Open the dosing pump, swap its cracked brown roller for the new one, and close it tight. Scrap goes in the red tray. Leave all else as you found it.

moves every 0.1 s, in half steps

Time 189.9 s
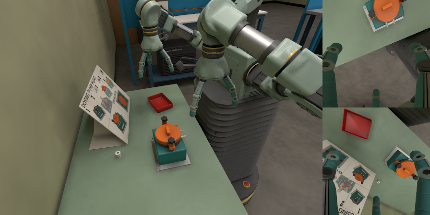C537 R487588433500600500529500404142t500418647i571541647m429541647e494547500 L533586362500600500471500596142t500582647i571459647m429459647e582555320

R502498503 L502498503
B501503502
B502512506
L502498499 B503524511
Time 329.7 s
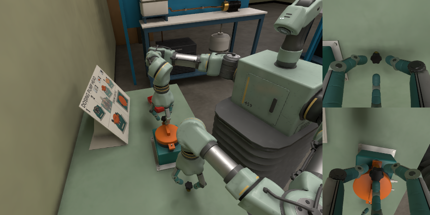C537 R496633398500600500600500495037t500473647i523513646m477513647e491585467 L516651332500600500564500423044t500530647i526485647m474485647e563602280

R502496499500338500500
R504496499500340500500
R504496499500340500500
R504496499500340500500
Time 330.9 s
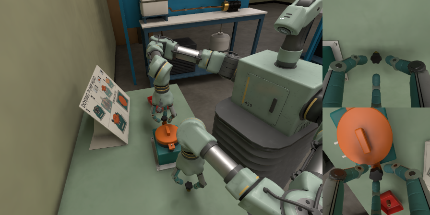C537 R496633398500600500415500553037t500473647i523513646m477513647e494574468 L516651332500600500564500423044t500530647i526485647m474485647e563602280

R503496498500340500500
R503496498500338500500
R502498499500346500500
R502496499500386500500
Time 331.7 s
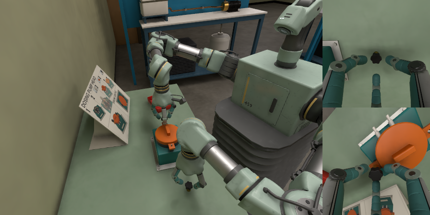C537 R496633398500600500417500444037t500473647i523513646m477513647e495570468 L516651332500600500564500423044t500530647i526485647m474485647e563602280

hold
Rt500504500i497499501m504498500
Rt500512500i491495501m511494500
Rt500512500i490494500
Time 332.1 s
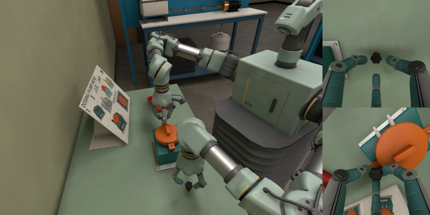C537 R496633398500600500417500444026t500480647i518511647m482510647e495570468 L516651332500600500564500423044t500530647i526485647m474485647e563602280

Rt500502499i497498499m503498499
Rt500505496i494496495m507496495
Rt500510494i487493492m513492491
Rt500513494i485491491m515491491
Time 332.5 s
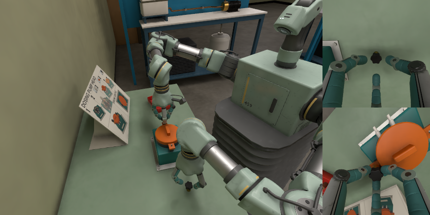C537 R496633398500600500417500444023t500480646i517509646m484510646e495570468 L516651332500600500564500423044t500530647i526485647m474485647e563602280

Rt500508496i491495495m509494495
R503494498500508500500
R503494498501548502500
R503494498501596502500t500508497i491495496
R503496498501632502500
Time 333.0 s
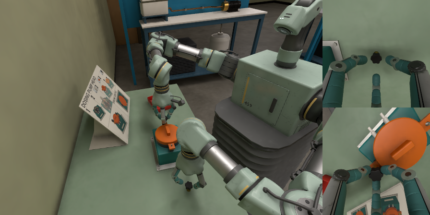C537 R496633398500600500408500462023t500480646i517509646m483510646e494570468 L516651332500600500564500423044t500530647i526485647m474485647e563602280

R504496499498650501500
R504496499498658501500t500510496i489495495m511492494
R504496499498660501500t500511495i488494494m513491493
R503496498500662500500t500512495i487492493m514490492
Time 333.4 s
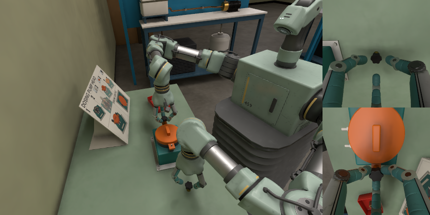C537 R496633398500600500409500542023t500481646i516510646m483510646e493574468 L516651332500600500564500423044t500530647i526485647m474485647e563602280

R503496498500662500500
R503494498500662500500t500511495
R502494499500662500500
R503496498500662500500
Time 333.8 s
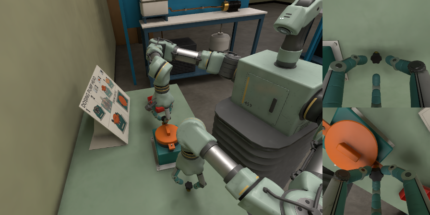C537 R496633398500600500474500597023t500481646i516510646m483510646e493577468 L516651332500600500564500423044t500530647i526485647m474485647e563602280

R503496498501662502500
R503496498501662502500
R503496498501662502500
R503496498500662500500
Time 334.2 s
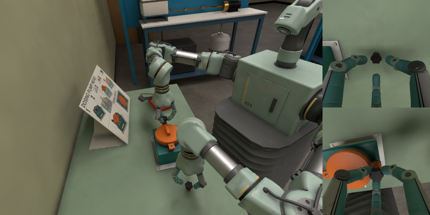C537 R496633398500600500558500581023t500481646i517510646m484510646e492582467 L516651332500600500564500423044t500530647i526485647m474485647e563602280

R503496498498660501500
R504496499500660500500
R503496498500662500500
R503496498500662500500
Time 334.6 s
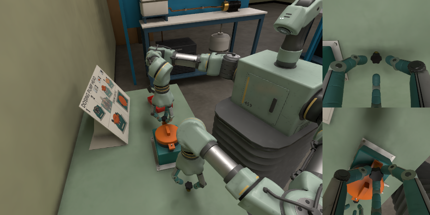C537 R496633398500600500600500507023t500481646i517510646m484510646e491586466 L516651332500600500564500423044t500530647i526485647m474485647e563602280

R502496499500662500500
R502496499501662502500
R503496498500662500500
R503496498500662500500
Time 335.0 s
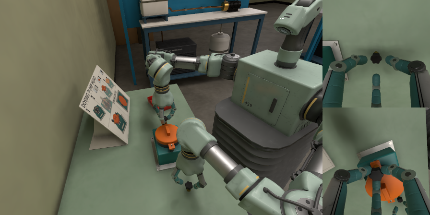C537 R496633398500600500569500428023t500481646i517509646m484510646e490591465 L516651332500600500564500423044t500530647i526485647m474485647e563602280

R504496499500660500500
R504496499500660500500
R504496499500654500500i486493493m512489492
R504496499500614500500
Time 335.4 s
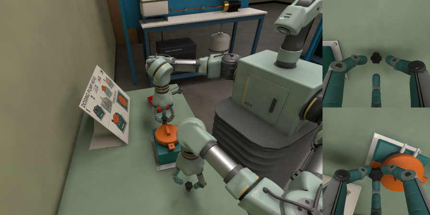C537 R496634398500600500490500401023t500480646i517509646m484509646e490597464 L516651332500600500564500423044t500530647i526485647m474485647e563602280

hold
Rt500510496i489494495m511491494
Ri490494495
hold
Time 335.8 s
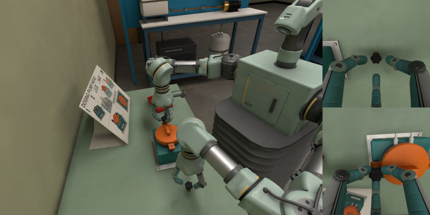C537 R496633398500600500462500407023t500480646i516510646m483509646e490599463 L516651332500600500564500423044t500530647i526485647m474485647e563602280

Rt500510495
Rt500508496i492495496m509493495
Rt500503499i497498499m503498499
Rt500499500i501500500m499500500
Rt500498500i502501500m498501500
Rt500497500i503502500m497501500
Rt500496500i504502500m497502500
Rt500496500i504502500m496503500
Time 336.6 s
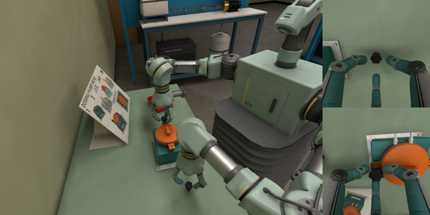C537 R496633398500600500462500407032t500476646i520512646m479511646e490599463 L516651332500600500564500423044t500530647i526485647m474485647e563602280

Rt500497500i503502500
Ri502501500
hold
R502496499501494502500m500501500
R502496499501454502500i501500500
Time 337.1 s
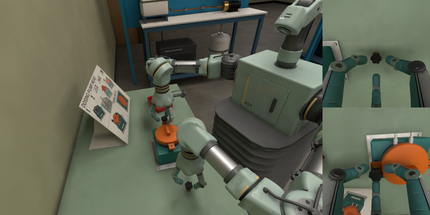C537 R496633398500600500463500407037t500473646i523513646m477513646e490598463 L516651332500600500564500423044t500530647i526485647m474485647e563602280

R502496499501406502500
R503496500500368500500
R503498500500350500500
R503498500500344500500
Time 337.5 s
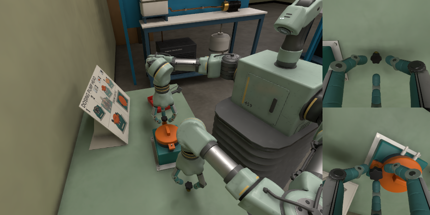C537 R496633398500600500520500402038t500473646i523513646m477514646e490594464 L516651332500600500564500423044t500530647i526485647m474485647e563602280

R503498500500340500500
R503496500502340499500
R502496499502338499500
R502496499500338500500
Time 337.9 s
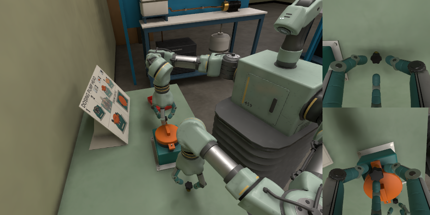C537 R496633398500600501588500453038t500473646i523513646m477514646e491588466 L516651332500600500564500423044t500530647i526485647m474485647e563602280

R503496498500338500500
R504496499500340500500
R504498499500340500500
R503498500500340500500
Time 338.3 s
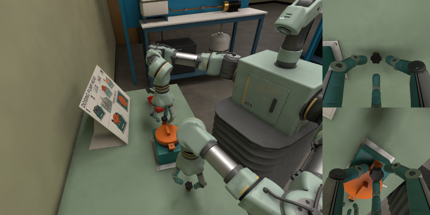C537 R496633398500600500593500537038t500473646i523513646m477514646e491583467 L516651332500600500564500423044t500530647i526485647m474485647e563602280

R503498500500338500500
R503496500500338500500
R503496500500338500500
R502496499500338500500
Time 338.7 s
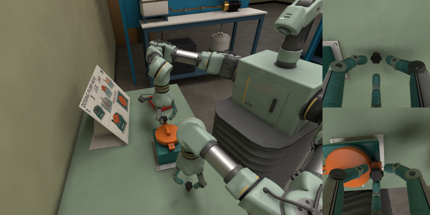C537 R496633398500600500530500595038t500473646i523513646m477514646e492579468 L516651332500600500564500423044t500530647i526485647m474485647e563602280

R502496499500340500500
R504498499500340500500
R504498499500338500500
R504498499500338500500
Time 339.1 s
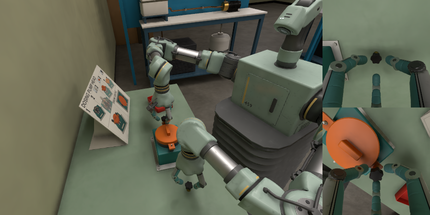C537 R496633398500600500446500584038t500473646i523513646m477514646e493576468 L516651332500600500564500423044t500530647i526485647m474485647e563602280

R502496499501338502500
R502496499500338500500
R503496500500338500500
R503498500500340500500
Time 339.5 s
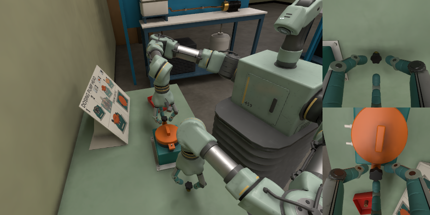C537 R496633398500600500401500512038t500473646i523513646m477514646e494572468 L516651332500600500564500423044t500530647i526485647m474485647e563602280

R503498500500348500500
R502498499501388502500
R503496498501434502500
hold
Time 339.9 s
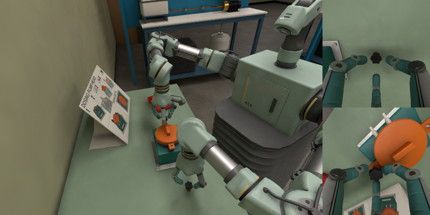C537 R496633398499600500415499448038t500473646i523513646m477514646e494570468 L516651332500600500564500423044t500530647i526485647m474485647e563602280

hold
hold
R503498500
Rt500503500i497499500m503498500
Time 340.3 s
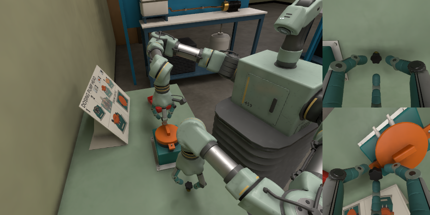C537 R496633398499600500417499444038t500474646i523513646m477514646e494570468 L516651332500600500564500423044t500530647i526485647m474485647e563602280

Rt500511500i490495500m510494500
Rt500511500i490495500m510494500
Ri493496500m507496500
Rt500503497i496497497m505497496
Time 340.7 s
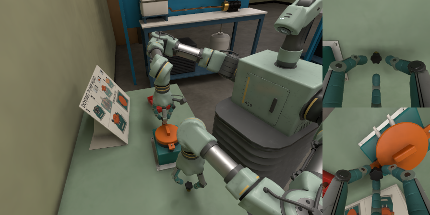C537 R496633398499600500417499444026t500479648i518511648m482511648e495570468 L516651332500600500564500423044t500530647i526485647m474485647e563602280

Rt500508495i490493493m512493492
Rt500512493i486491490m516490489
Ri487492492m515491491
R504496499500508500500m514492492
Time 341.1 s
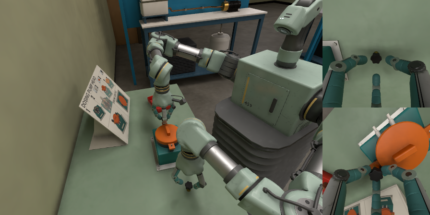C537 R496634398499600500417500444025t500479646i517510646m483510646e494570468 L516651332500600500564500423044t500530647i526485647m474485647e563602280

R504494499500548500500
R502494499499594498500m513491493
R502494499499632498500
R503494500500650500500
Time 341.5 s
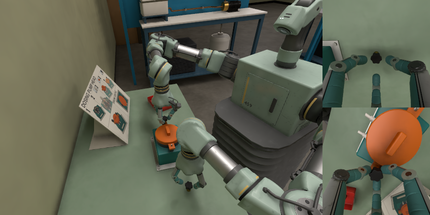C537 R496634398500600500401500490024t500480646i518509646m484511646e494571468 L516651332500600500564500423044t500530647i526485647m474485647e563602280

R504496499500658500500
R503496498500660500500
R503496498500662500500t500511495i486494493m512489493e495516496
R502496499500662500500
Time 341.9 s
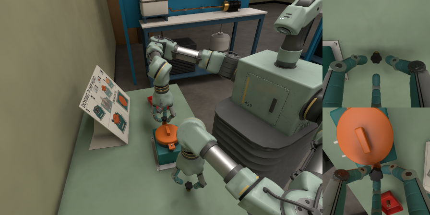C537 R496634398501600500428500569024t500480646i518509645m483511646e493575468 L516651332500600500564500423044t500530647i526485647m474485647e563602280

R503494498501662502500
R502496499501662502500
R502496499501662502500
R502496499500662500500
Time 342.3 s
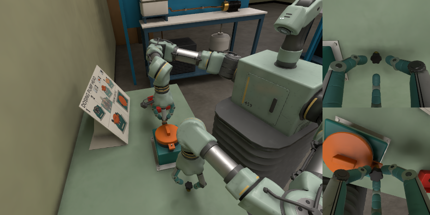C537 R496634398500600500507500600024t500480646i517510645m483510646e493578468 L516651332500600500564500423044t500530647i526485647m474485647e563602280

R502496499500662500500
R502496499500662500500
R502496499501662502500
R502496499501662502500
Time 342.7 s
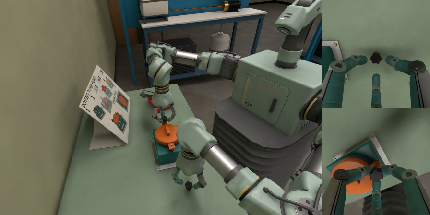C537 R496634398500600500582500558024t500480646i517510645m483511646e492582468 L516651332500600500564500423044t500530647i526485647m474485647e563602280

R502496499501660502500i486494493m512488492
R502496499500660500500
R502496499500662500500
R502496499500662500500
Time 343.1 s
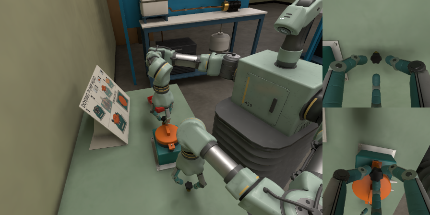C537 R496634398500600500597500475024t500480646i517510646m483510646e491587467 L516651332500600500564500423044t500530647i526485647m474485647e563602280

R503496500502662499500
R503496500502662499500
R503496500502662499500
R503496500501662502500
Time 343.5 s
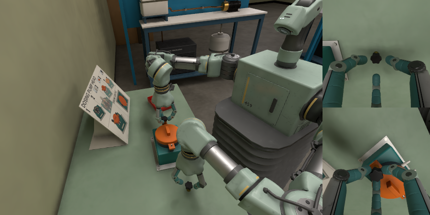C537 R496634398501600500542500409024t500480646i517510646m483510646e490592466 L516651332500600500564500423044t500530647i526485647m474485647e563602280

R503496500501662502500
R503496500501654502500
R503496500500612500500
R503496500500566500500
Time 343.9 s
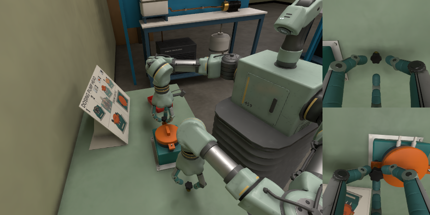C537 R496634398500600500469500405024t500480646i517510646m483510646e490597464 L516651332500600500564500423044t500530647i526485647m474485647e563602280

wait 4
Rt500508496i489495495m509491495
Rt500503499i496498499m503497499
Rt500499500i501500500m499500500
Rt500498500i502501500m498501500
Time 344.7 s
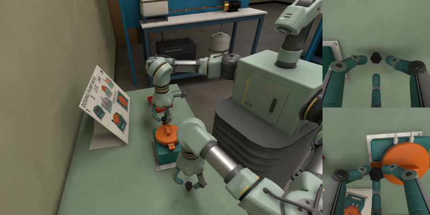C537 R496634398500600500461500408027t500479646i518510646m482511646e490597464 L516651332500600500564500423044t500530647i526485647m474485647e563602280

Rt500497500i502502500m497501500
Rt500497500i502502500m497501500
hold
Ri502501500m498501500
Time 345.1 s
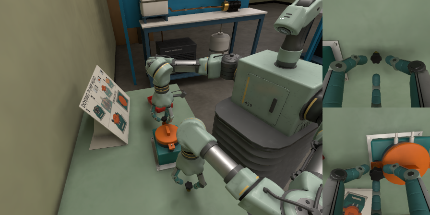C537 R496634398500600500461500408033t500475646i521512646m479512646e490597464 L516651332500600500564500423044t500530647i526485647m474485647e563602280

R503496498500492500500t500499500i502501500m498501500
R503496498500454500500t500498500
R503496498500410500500
R502498499500374500500m499501500
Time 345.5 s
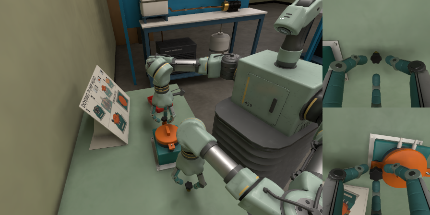C537 R496634398500600500488500401037t500473646i523513646m477513646e490596464 L516651332500600500564500423044t500530647i526485647m474485647e563602280

R503498500500358500500
R504498499500352500500
R504496499500350500500
R503496498500348500500
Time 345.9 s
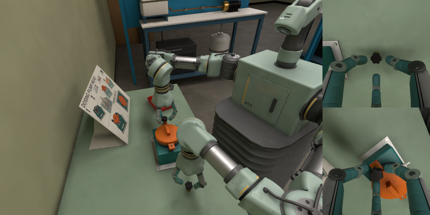C537 R496634398500600500563500423038t500473646i523513646m477514646e490591465 L516651332500600500564500423044t500530647i526485647m474485647e563602280

R502496499500348500500
R503496500500348500500
R503496500500350500500
R503496500500350500500
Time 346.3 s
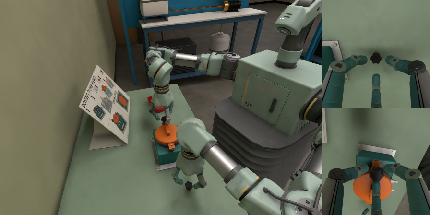C537 R496633398500600500600500494038t500473646i523513646m477514646e491586467 L516651332500600500564500423044t500530647i526485647m474485647e563602280

R504496499500350500500
R504498499499348498500
R504498499499348498500
R502496499500348500500
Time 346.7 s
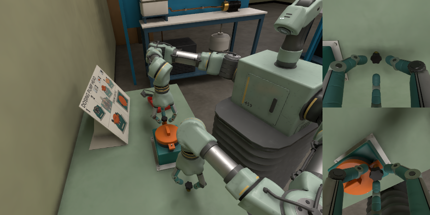C537 R496634398500600500572499569038t500473646i523513646m477514646e492581467 L516651332500600500564500423044t500530647i526485647m474485647e563602280

R502496499500348500500
R502496499500348500500
R503496500500350500500
R503496500500350500500
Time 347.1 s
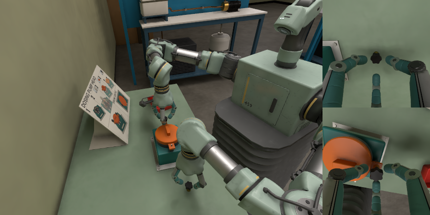C537 R496633398500600501498499600038t500473646i523513646m477514646e492578467 L516651332500600500564500423044t500530647i526485647m474485647e563602280

R503496500500350500500
R504498499499348498500
R503498498499348498500
R503498498499348498500
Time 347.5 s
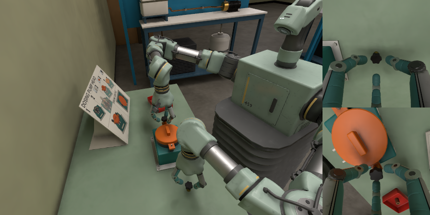C537 R496633398500600500426500567038t500473646i523513646m477514646e493574468 L516651332500600500564500423044t500530647i526485647m474485647e563602280

R502496499500356500500
R503496500500394500500
hold
R503496500500474500500
